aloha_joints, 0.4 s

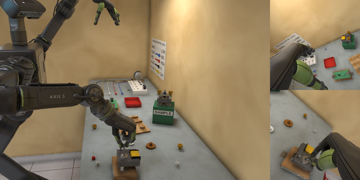R joints 66 101 -75 122 68 -48 37, 391 -445 118, 3 1 -100, 100 -10 2, 0, tips 15 36 125, 16 54 126, 6 44 69, -10 41 61, -21 40 55. L joints 143 19 -90 80 102 -103 68, 423 56 515, 0 0 -100, -99 -14 0, 96, tips 15 12 123, 21 -106 124, 4 -106 125, -13 -107 122, -28 -104 102. Torso joints 428. Base. Camera 234 -1060 530, 28 91 -32, 96 -29 2
[2.501, 0.334, -1.564, 1.397, 1.784, -1.796, 1.189, 1.00, 0.015, 0.012, 0.123, 0.021, -0.106, 0.124, 0.004, -0.106, 0.125, -0.013, -0.107, 0.122, -0.028, -0.104, 0.102, 1.157, 1.766, -1.303, 2.123, 1.182, -0.830, 0.643, 0.00, 0.015, 0.036, 0.125, 0.016, 0.054, 0.126, 0.006, 0.044, 0.069, -0.010, 0.041, 0.061, -0.021, 0.040, 0.055, 0.428, 0.000, 0.000, 0.000]

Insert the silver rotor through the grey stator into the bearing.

[2.501, 0.334, -1.564, 1.397, 1.784, -1.796, 1.189, 1.00, 0.015, 0.012, 0.123, 0.021, -0.106, 0.124, 0.004, -0.106, 0.125, -0.013, -0.107, 0.122, -0.028, -0.104, 0.102, 1.157, 1.766, -1.303, 2.123, 1.183, -0.828, 0.642, 0.13, 0.016, 0.026, 0.125, 0.015, 0.066, 0.125, 0.006, 0.044, 0.071, -0.010, 0.041, 0.063, -0.021, 0.039, 0.057, 0.428, 0.000, 0.000, 0.000]
